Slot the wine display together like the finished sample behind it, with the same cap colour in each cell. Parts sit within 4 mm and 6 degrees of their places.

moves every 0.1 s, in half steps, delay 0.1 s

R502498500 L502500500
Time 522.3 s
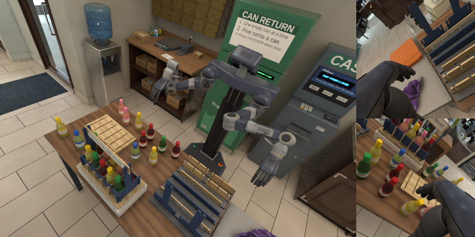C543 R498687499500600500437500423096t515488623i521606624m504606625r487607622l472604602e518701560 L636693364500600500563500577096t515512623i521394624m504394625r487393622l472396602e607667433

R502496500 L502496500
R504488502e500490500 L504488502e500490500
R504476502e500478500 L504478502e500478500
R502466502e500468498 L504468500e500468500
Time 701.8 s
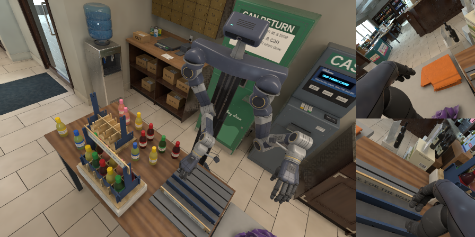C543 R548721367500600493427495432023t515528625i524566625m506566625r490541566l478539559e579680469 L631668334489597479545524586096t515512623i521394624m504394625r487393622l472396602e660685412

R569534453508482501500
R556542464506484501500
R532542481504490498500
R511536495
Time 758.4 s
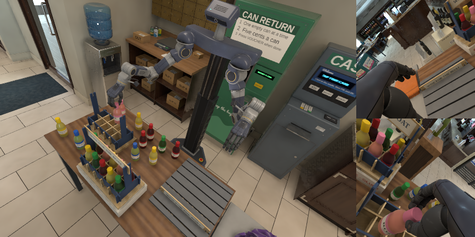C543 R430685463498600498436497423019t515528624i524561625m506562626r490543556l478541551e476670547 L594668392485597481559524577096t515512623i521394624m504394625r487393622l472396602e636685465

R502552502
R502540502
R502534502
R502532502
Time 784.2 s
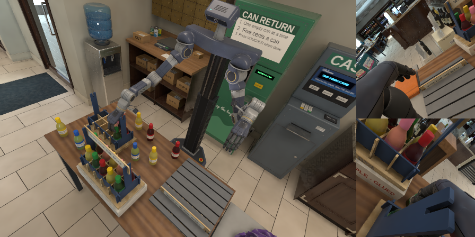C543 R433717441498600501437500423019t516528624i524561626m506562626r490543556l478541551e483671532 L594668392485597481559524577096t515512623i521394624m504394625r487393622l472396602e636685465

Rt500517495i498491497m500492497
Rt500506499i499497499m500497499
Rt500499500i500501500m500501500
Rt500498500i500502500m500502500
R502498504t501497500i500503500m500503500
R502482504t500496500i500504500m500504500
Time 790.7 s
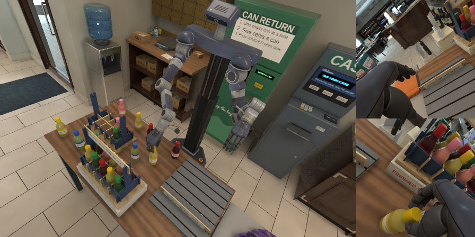C543 R497722412500600500436500423023t515525624i524563626m507563626r490540566l479539560e501670511 L594668392485597481559524577096t515512623i521394624m504394625r487393622l472396602e636685465

R502496502t502520495i499490497m499495497r500500497l501500497
R502490502
R500476502i498490497m499493497r500500497l501500497
R498462504i498489497r500500497
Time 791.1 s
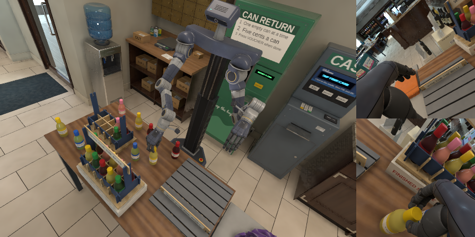C543 R497722412500600500436500423019t514528624i525562626m506563625r490540563l479539557e501670511 L594668392485597481559524577096t515512623i521394624m504394625r487393622l472396602e636685465

R500448504t503519495i497488497m500492497l500500497
R500436502t503521494i497486496m500491497r500500497l500500498
R500438502t503523493i497486495m500491496l500500498
R500452504r499501497l500501498
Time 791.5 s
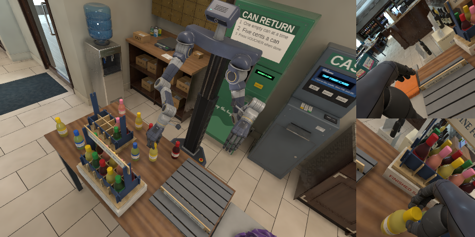C543 R497711412500600499436500423019t515528624i524562626m506563625r491540560l479539554e499668511 L594668392485597481559524577096t515512623i521394624m504394625r487393622l472396602e636685465

R500470504e491486493
R500486504
Rr500501499l500501499
hold
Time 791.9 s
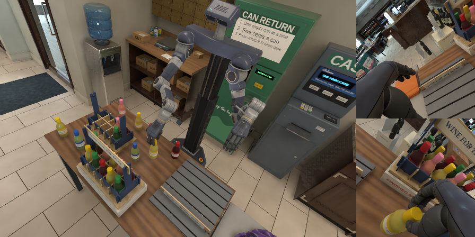C543 R497705412500600500436500423019t514528624i524561626m506562625r490541558l479540552e498666510 L594668392485597481559524577096t515512623i521394624m504394625r487393622l472396602e636685465

hold
R502478502r500501499l500501499
R500454502
R500428504
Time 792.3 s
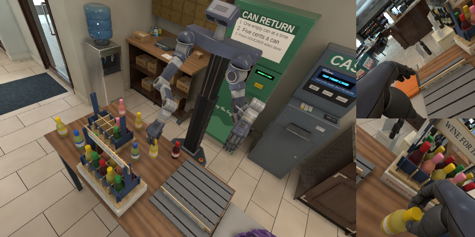C543 R497703412500600500436500423019t514528624i524561626m506562625r490542557l478541551e497666509 L594668392485597481559524577096t515512623i521394624m504394625r487393622l472396602e636685465

R499410506
R500398504
R500394502e487452471
R500392502e487446471
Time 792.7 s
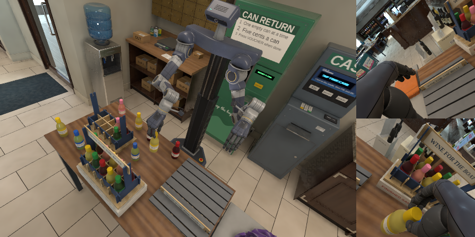C543 R497685412500600499436500423019t514528624i524561626m506562625r490542556l478542551e496660505 L594668392485597481559524577096t515512623i521394624m504394625r487393622l472396602e636685465

R500392504e491444471
R500392504e497442470
R495394506e497440474
R475406511e485444486
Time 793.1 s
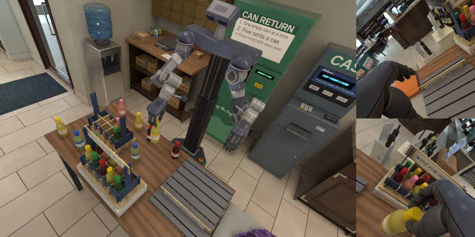C543 R497661412500600499436499423019t514528624i524561626m506562625r490542556l478542551e493648499 L594668392485597481559524577096t515512623i521394624m504394625r487393622l472396602e636685465

R448424517
R419454526498500498500
R402482534
R399496542
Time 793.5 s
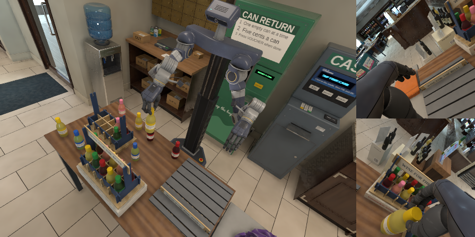C543 R486645414501600499436500423019t514528624i524561626m506562625r490542556l478542551e488639499 L595668392485597481559524577096t515512623i521394624m504394625r487393622l472396602e636685465

R405498547
R410498553
R414498557
R413498559e461506548
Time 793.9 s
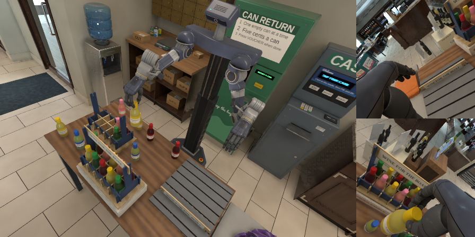C543 R464645424501600499436500423019t514528624i524561626m506562625r490542556l478542551e479642507 L594668392485597481559524577096t515512623i521394624m504394625r487393622l472396602e636685465

R411496559
R409498559
R409502559498500500500
R414514557
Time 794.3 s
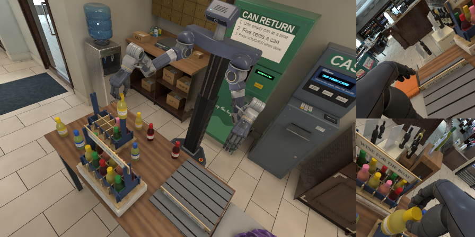C543 R447645435501600499436500423019t514528624i524561626m506562625r490542556l478542551e471643517 L594668392485597481559524577096t515512623i521394624m504394625r487393622l472396602e636685465

R420528554
R431552547
R444572536
R465582525
